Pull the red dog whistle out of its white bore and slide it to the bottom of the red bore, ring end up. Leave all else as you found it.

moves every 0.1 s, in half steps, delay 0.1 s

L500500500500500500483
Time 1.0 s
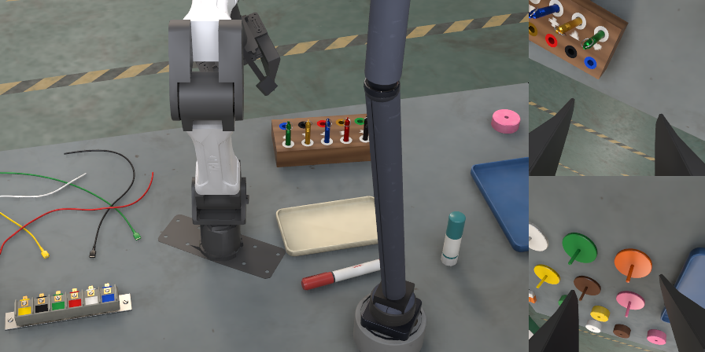C542 R647725493516589542410531469075 L492718547514593534408525470075

L517498495498500506500
L543494488496502515475
L577490480498506524500
L607486475507508533483
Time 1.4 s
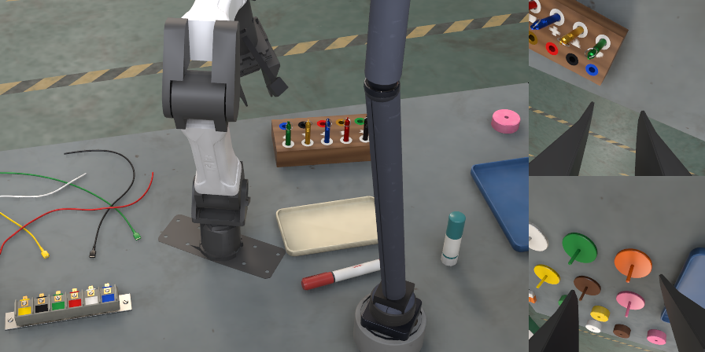C542 R647725493516589542410531469075 L497718546509594532406519471041

L625492472518510535500
L631504474532510531500
L622516475538512523500
L607524473540516514500
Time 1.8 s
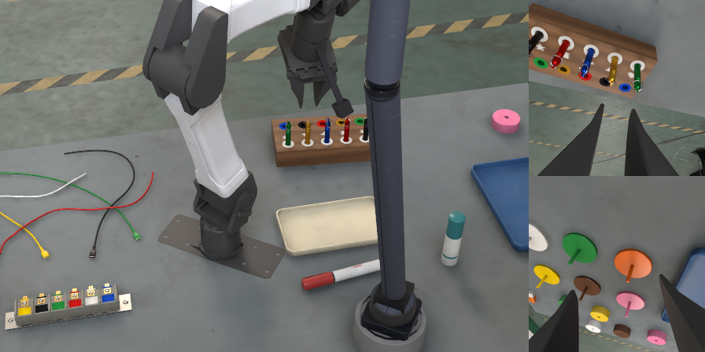C542 R647725493516589542410531469075 L521718541492589545403502478024

L586524476535516508500
L566526481529514503500
L539522490519508502500
L519516495
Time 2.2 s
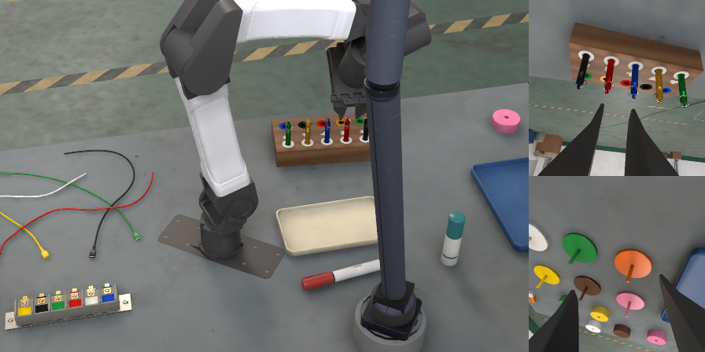C542 R647725493516589542410531469075 L536721537494577563401503487024

hold
hold
L499508502502500501500
L496514512504500498500
L492520522505498497500
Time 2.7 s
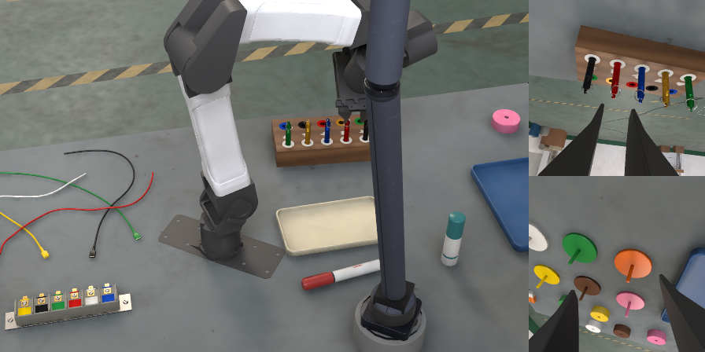C542 R647725493516589542410531469075 L537722537494576565401503488024

L491528531508498496500
L491534537509498495500
L492546535505498497500
L493554531501500498500
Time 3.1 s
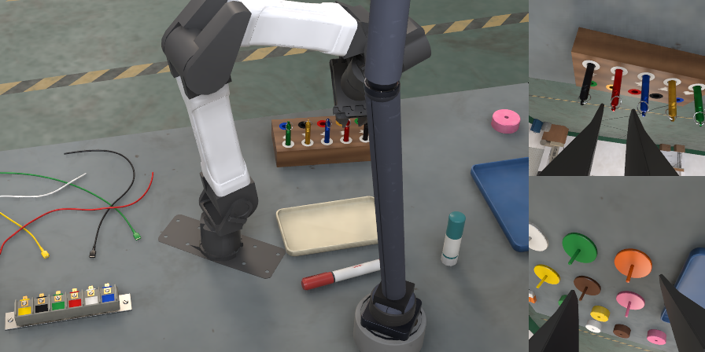C542 R647725493516589542410531469075 L536728541496574567401505488024

L493552531499500502500
L492546529
L491536524
L490530515
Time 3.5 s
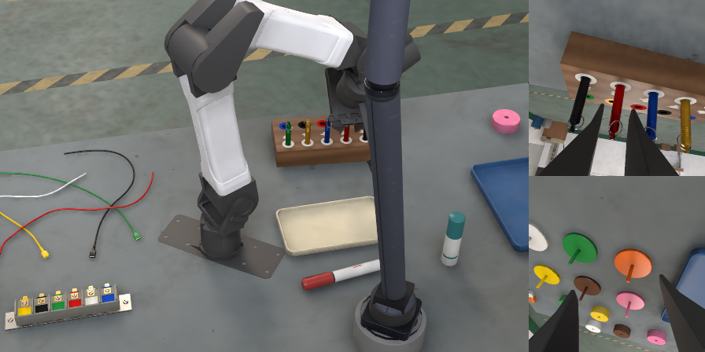C542 R647725493516589542410531469075 L536736547496573568401507487024

hold
L496514502
hold
L497510500499500502491
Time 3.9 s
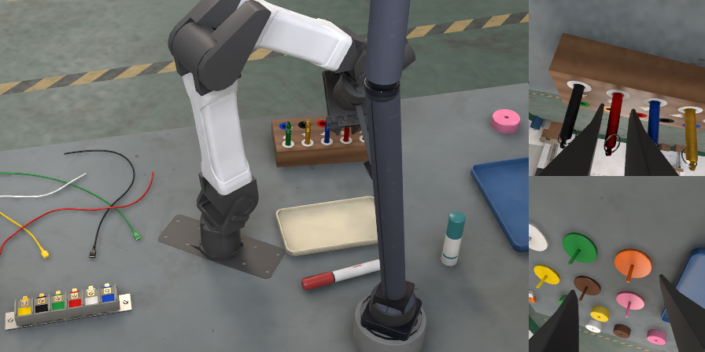C542 R647725493516589542410531469075 L535738550496573568401507487024

hold
hold
hold
L496508499498502503485
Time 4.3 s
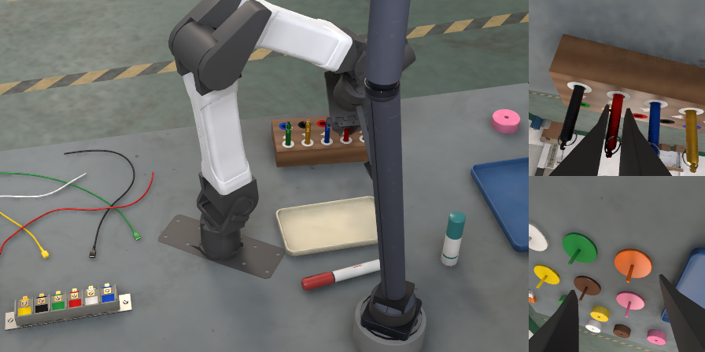C542 R647725493516589542410531469075 L535739550496573568401507487015

hold
L496508499498500503500
hold
hold
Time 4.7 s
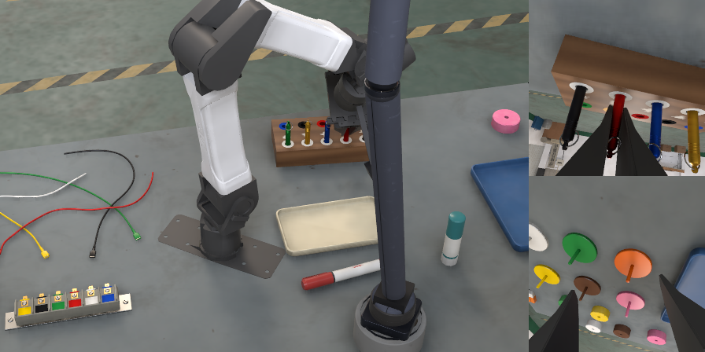C542 R647725493516589542410531469075 L535739550496573568401507487010

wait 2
L497494500498500499500
L499480502501500496500
L502466501502500494500
L500458503
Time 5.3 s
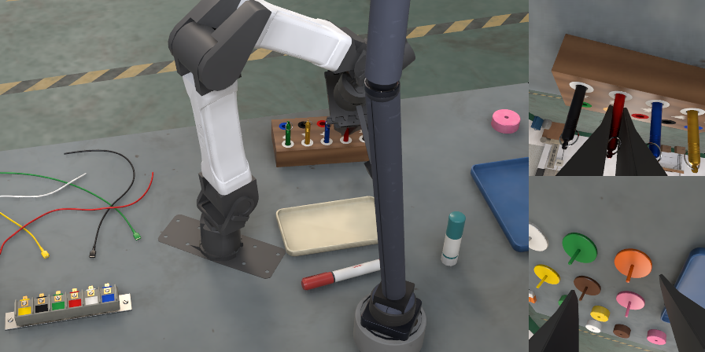C542 R647725493516589542410531469075 L535738550497573568401508487010

L500452503501500496500
L502450501
L502450501
L496454505
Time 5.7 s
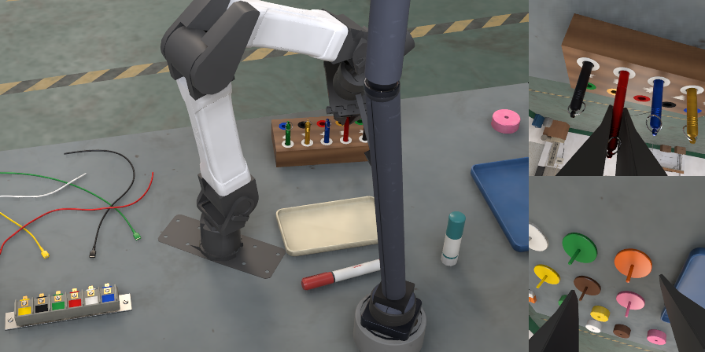C542 R647725493516589542410531469075 L535731550498573569401509487010

L482470519500498497500
L468484536501496498500
L460492547501494498500
L460496547501494498500
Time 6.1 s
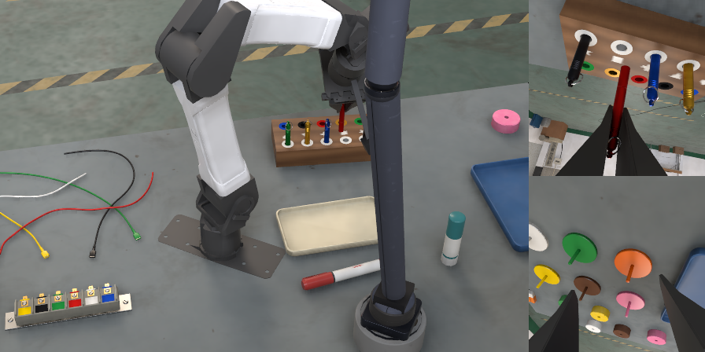C542 R647725493516589542410531469075 L532727553496573568401509486010

L463512537499496502500
L470528525496496505500
L482530513
L492526507
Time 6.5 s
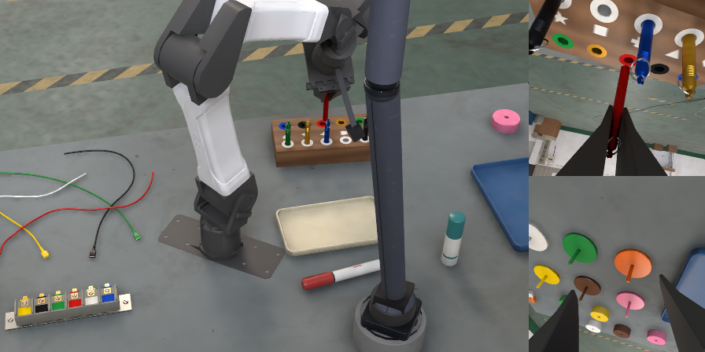C542 R647725493516589542410531469075 L525728560494573568402508482010

L498518503
hold
hold
hold
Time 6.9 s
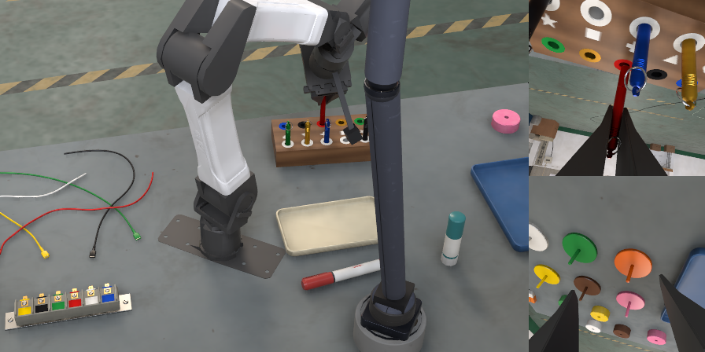C542 R647725493516589542410531469075 L525730561493573568402508481010

L497512500498504503500
L496516502496506505500
L499516502496504505500
L502516501
L502518501
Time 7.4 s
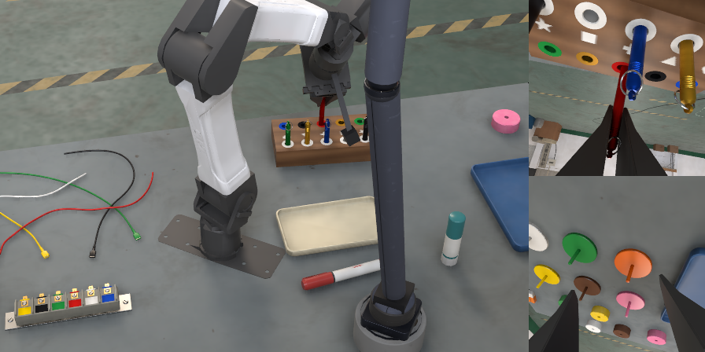C542 R647725493516589542410531469075 L525731561493573568402506483010

L499522502
L498524499
hold
hold
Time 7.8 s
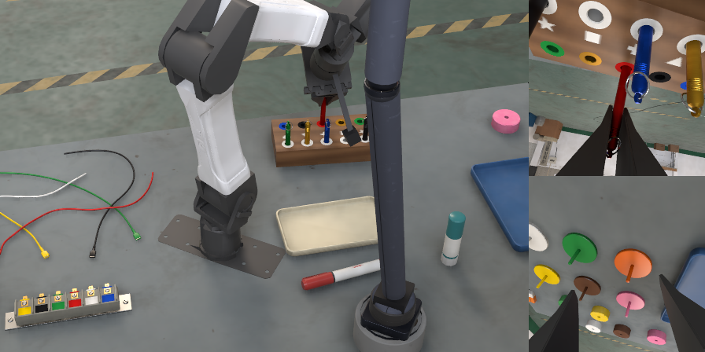C542 R647725493516589542410531469075 L525732562494573568402507484010

hold
L497512495502502501500
L497514495507502498500
L495526496
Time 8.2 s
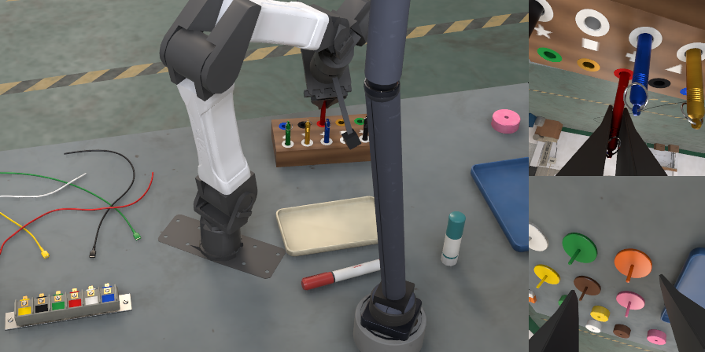C542 R647725493516589542410531469075 L525733562494572569402507484010

L494536498
L494532498500500503500
L496528499
L496520499
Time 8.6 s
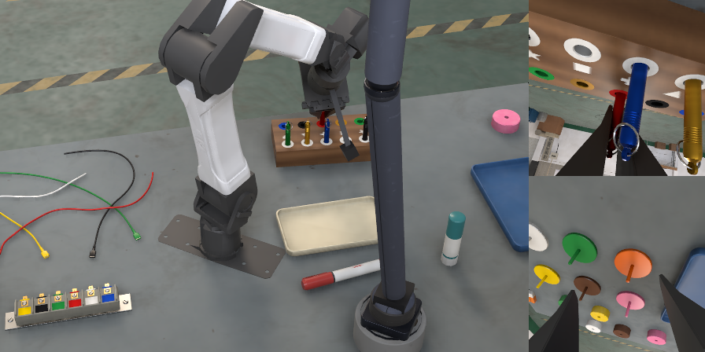C542 R647725493516589542410531469075 L525738562495571570402509484010

hold
hold
L500500500500500500500
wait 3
L500502500500500500513
hold
hold
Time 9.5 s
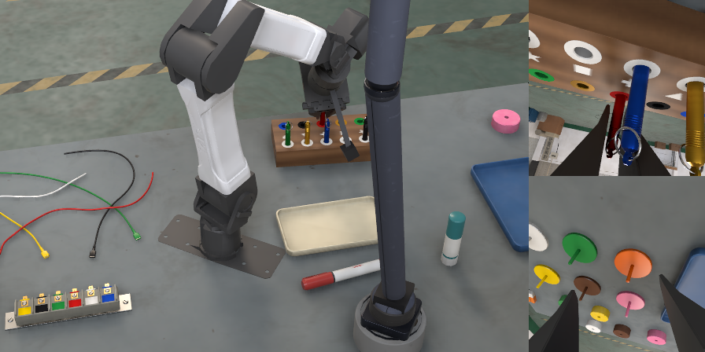C542 R647725493516589542410531469075 L525738562495571570402509484023

hold
L502494497
L503478493501500498500
L505456484504498495540
L510430472505498494540
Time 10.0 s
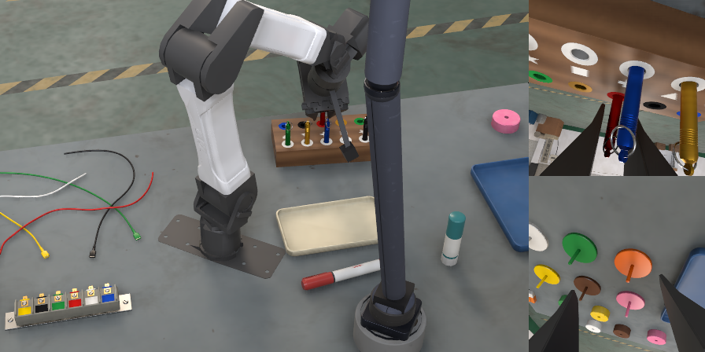C542 R647725493516589542410531469075 L525738560495572570402508484023

L511416460505500494540
L513416452504500495530
L511424445
L512432443
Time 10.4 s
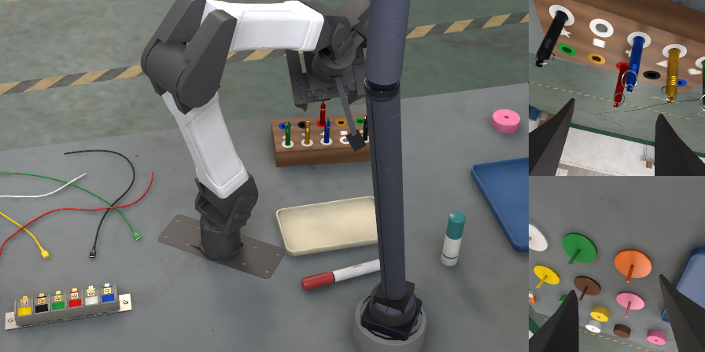C542 R647725493516589542410531469075 L527725552497571570402511484075

L508440448502500497500
L509446456
L508456468
L505470484
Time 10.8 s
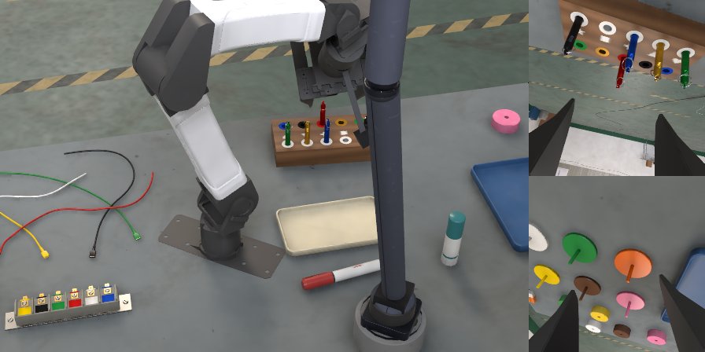C542 R647725493516589542410531469075 L529716543497571570402511484075

hold
L500488500
hold
hold
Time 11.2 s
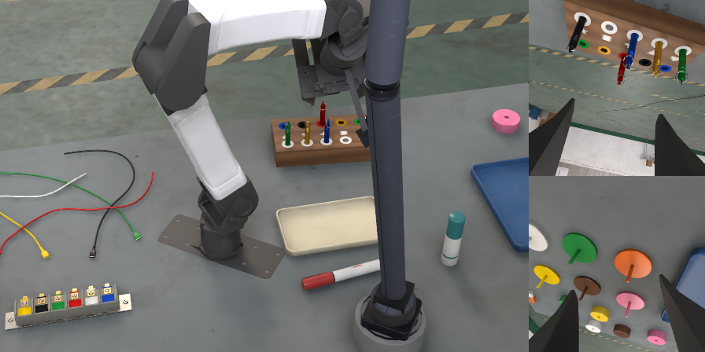C542 R647725493516589542410531469075 L529714541497571570402511485075

hold
hold
hold
hold
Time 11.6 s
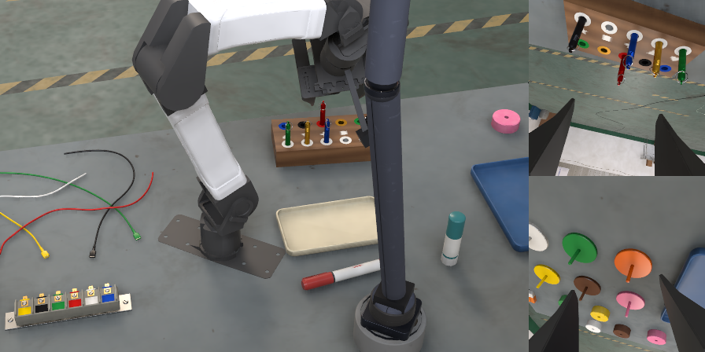C542 R647725493516589542410531469075 L529714541497571570402511485075

hold
hold
hold
hold
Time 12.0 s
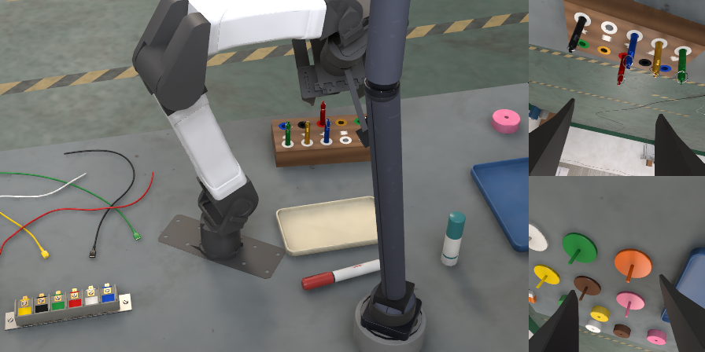C542 R647725493516589542410531469075 L529714541497571570402511485075

done
